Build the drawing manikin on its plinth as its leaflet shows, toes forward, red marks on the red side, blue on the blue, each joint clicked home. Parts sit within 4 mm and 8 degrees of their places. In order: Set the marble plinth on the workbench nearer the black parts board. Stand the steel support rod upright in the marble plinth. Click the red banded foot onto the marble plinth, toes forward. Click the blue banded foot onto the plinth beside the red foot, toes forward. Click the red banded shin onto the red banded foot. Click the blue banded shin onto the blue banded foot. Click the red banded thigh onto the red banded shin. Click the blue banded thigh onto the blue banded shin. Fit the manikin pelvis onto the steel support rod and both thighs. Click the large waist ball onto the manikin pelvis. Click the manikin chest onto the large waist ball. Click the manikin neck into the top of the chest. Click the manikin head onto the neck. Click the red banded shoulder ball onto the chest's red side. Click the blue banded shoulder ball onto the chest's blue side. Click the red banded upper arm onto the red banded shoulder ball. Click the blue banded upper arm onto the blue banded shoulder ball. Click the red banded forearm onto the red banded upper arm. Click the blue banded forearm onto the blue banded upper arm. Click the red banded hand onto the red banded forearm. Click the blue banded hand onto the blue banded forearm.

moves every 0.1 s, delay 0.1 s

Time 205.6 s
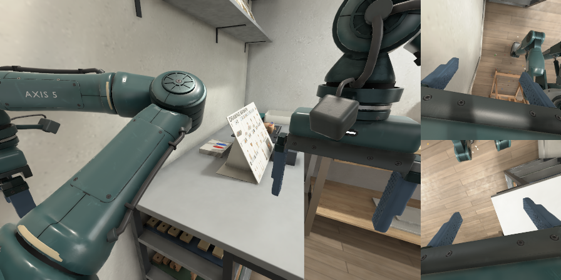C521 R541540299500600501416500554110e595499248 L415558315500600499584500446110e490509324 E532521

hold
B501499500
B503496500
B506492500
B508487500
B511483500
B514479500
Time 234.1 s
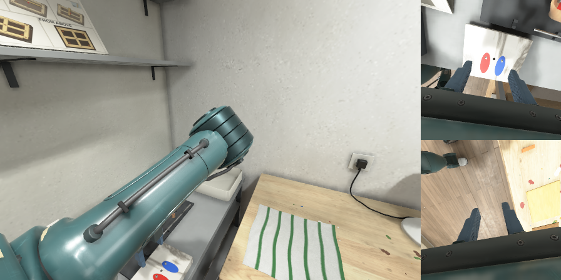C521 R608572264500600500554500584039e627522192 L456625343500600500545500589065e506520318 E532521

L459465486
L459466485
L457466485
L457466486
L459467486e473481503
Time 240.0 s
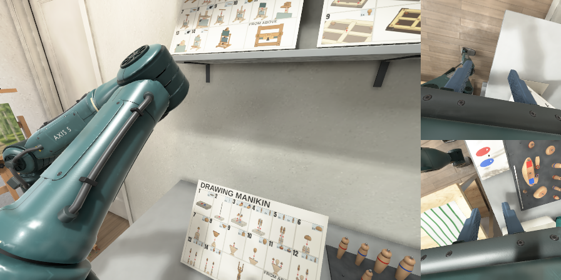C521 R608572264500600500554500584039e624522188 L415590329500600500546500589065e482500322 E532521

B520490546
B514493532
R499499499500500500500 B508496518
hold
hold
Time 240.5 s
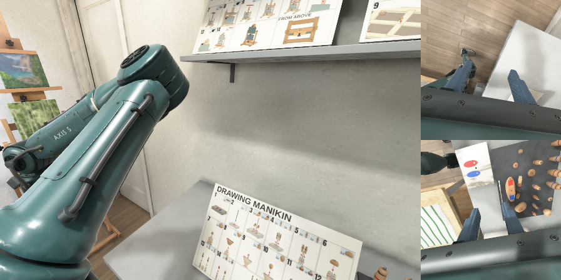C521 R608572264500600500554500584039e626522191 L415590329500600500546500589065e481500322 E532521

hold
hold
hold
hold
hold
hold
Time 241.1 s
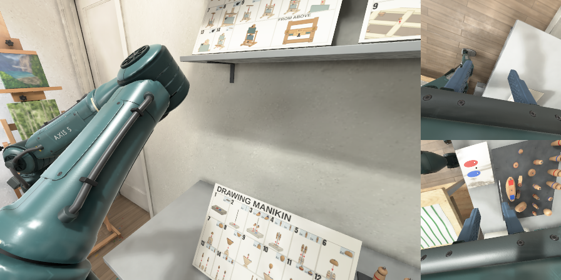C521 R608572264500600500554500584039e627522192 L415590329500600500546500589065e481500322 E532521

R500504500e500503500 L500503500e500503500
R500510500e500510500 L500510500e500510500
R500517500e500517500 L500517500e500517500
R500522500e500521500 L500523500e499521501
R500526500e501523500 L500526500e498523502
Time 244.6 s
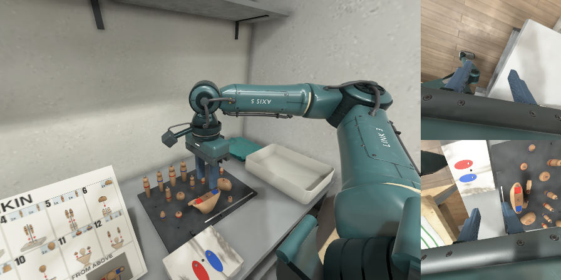C526 R500570341500600500437500577039e575520336 L380588177500600500429500571065e406499238 E460526

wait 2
R504508505501500498500
R508518511503500496500
R513529517505500494500
R516537522507500493482
R519542525508501491500
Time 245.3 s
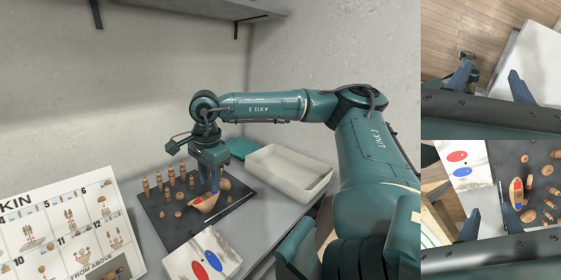C526 R503578345506600504437500577039e575522337 L380588177500600500429500570065e406499238 E460526

R519544526508501490500
R519544527508500491500
R519542526508500491500e494518506
R519541525508500491500e494521506
R517538523507500492500e494518505
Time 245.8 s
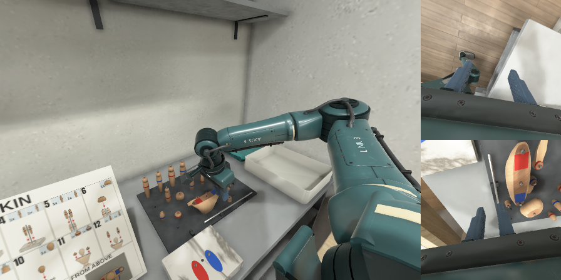C526 R514601360523596518438500578021e573531340 L380588177500600500429500570065e406499238 E460526

R512529518506500494500e494511504
R508519512504500496500e494505503
R504510506502500498500
hold
hold
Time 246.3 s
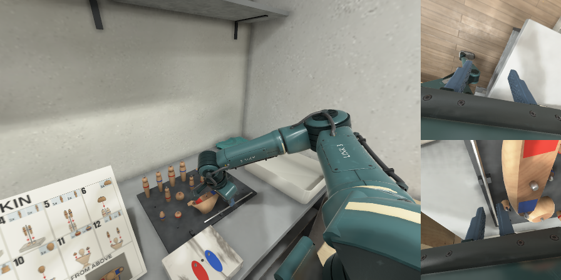C526 R520615368533591526438500578021e570536342 L380588177500600500429500570065e406499238 E460526

hold
hold
R499507499500501500500e499506501
R498514499500502500500e498512502
R499517499
R499516500
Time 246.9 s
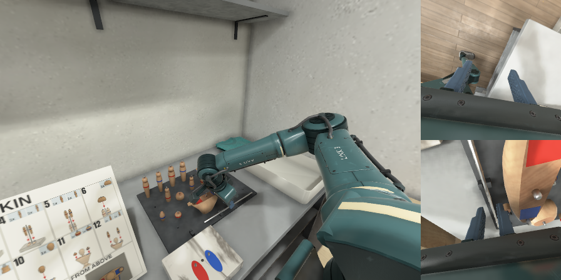C526 R520618368533591525439500579021e569539342 L380588177500600500429500570065e406499238 E460526

R500511500
R500505500
hold
hold
R500500500500500500478
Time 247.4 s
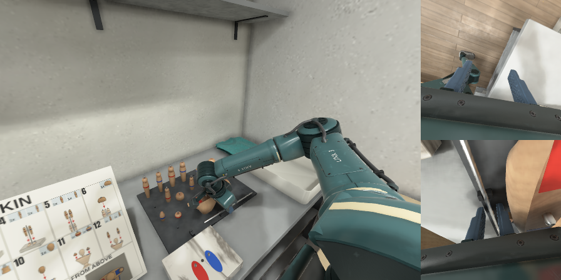C526 R519623368534591525439500579021e568541343 L380588177500600500429500570065e406499238 E460526

hold
hold
hold
hold
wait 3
R500490500
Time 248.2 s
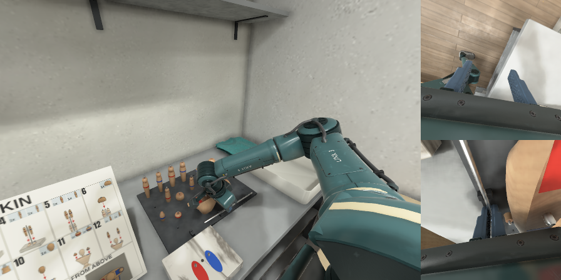C526 R520623368534591525439500579005e568541343 L380588177500600500429500570065e406499238 E460526

R499480500
R498477498499499502500
R498481496496497505500
R496482493493495508500
R494481491491494510500
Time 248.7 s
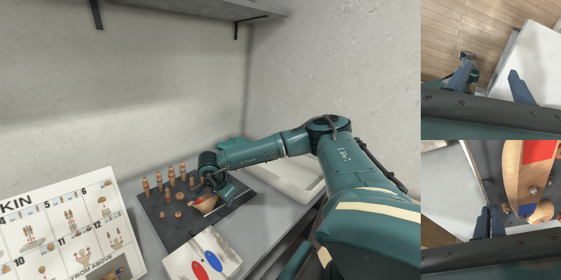C526 R519615367529593524437500578005e572539341 L380588177500600500429500570065e406499238 E460526

R493480489489493511500
R493479488488492512500
R493477487487492512500
R493477487487492512500
R493477487487492511500
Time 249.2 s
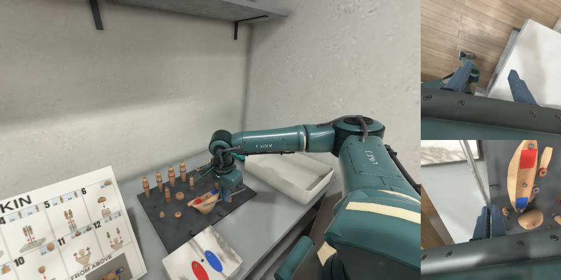C526 R515603361506600507427500568005e583538336 L380588177500600500429500570065e406499238 E460526

R494477487486492511500
R494477487486492510500
R494477487486493510500
R494476486485493509500
R495476486485492509500
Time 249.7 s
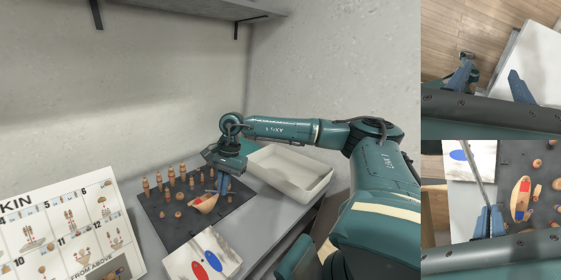C526 R511589353485596478417500555005e587538333 L380588177500600500429500570065e406499238 E460526

R494478485485492509500
R494481483484492508500
R494484481484492507500
R493486480484492507500e493497504
R493489478484492507500e493497504
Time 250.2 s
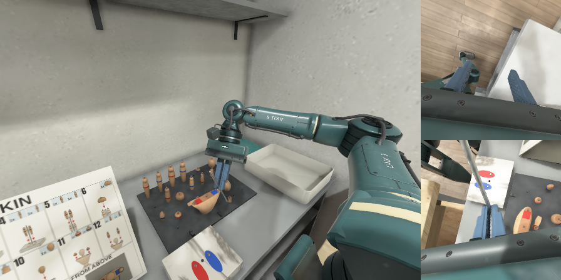C526 R509579344477584451410500543005e586538334 L380588177500600500429500570065e406499238 E460526

R493492476484492506500
R492494474484492506500
R492496474484492505500
R493496475484493504500
R494497478485494504500
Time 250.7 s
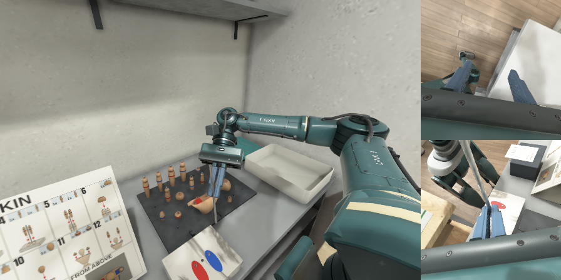C526 R504575331478563425404500528005e582538336 L380588177500600500429500570065e406499238 E460526

R496501483489495503500
R497506489493496501500
R498512494496498500500
R500516498
R500512499
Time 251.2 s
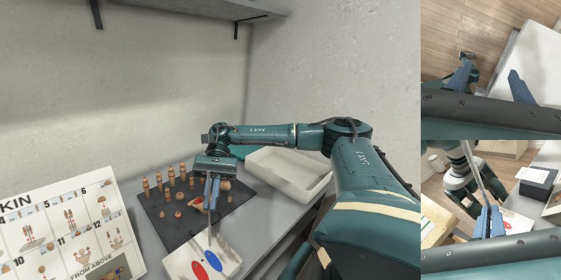C526 R502577323483547413402500520005e578540339 L380588177500600500429500570065e406499238 E460526

R500504500
hold
hold
R496502497500500501500
R492504494
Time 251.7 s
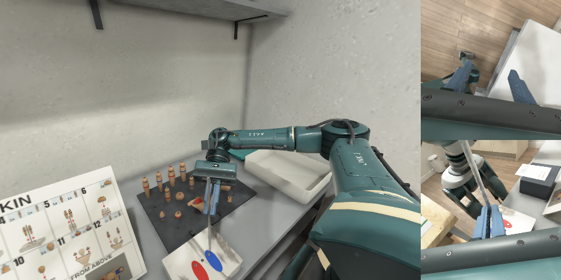C526 R502580323482547413402500520005e578541339 L380588177500600500429500570065e406499238 E460526

R490504493
R490504493
R493505495501500500500
R497506498
R499506500e497499501
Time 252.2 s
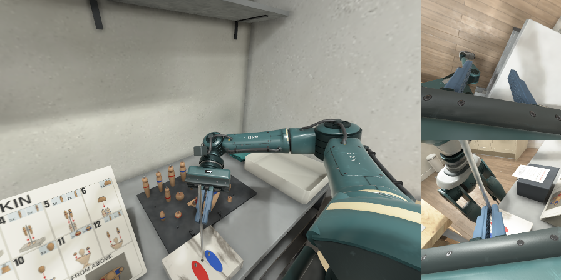C526 R497583320482547414402499520005e575542340 L380588177500600500429500570065e406499238 E460526

R500507500e497497501
R500507500e498500501
R500507500
R500505500
hold
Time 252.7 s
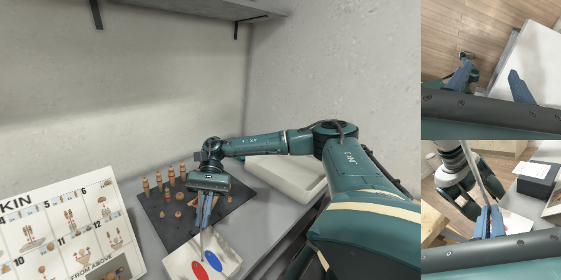C526 R497586320482547414402499520005e574542340 L380588177500600500429500570065e406499238 E460526

hold
hold
R500504500
R500508500
R500510500
R500510500
